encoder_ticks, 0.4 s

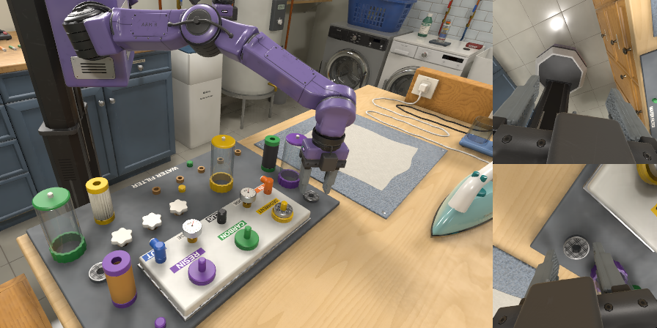R joints 104 20 -40 41 61 -83 77, 576 -577 49, 0 0 -100, -99 14 0, 50. L joints 126 5 77 87 95 101 -136, 417 -75 247, 0 0 -100, 0 -100 0, 94. Torso joints 750. Base. Camera 244 -1114 509, 23 79 -56, 97 -22 8
3234,2277,1588,2510,2740,1102,2928,50,3484,2106,2919,3033,3134,3202,499,94,750,0,0,2048

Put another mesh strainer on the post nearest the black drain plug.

3211,2280,1597,2508,2739,1126,2916,50,3484,2105,2919,3033,3134,3202,499,94,750,0,0,2048
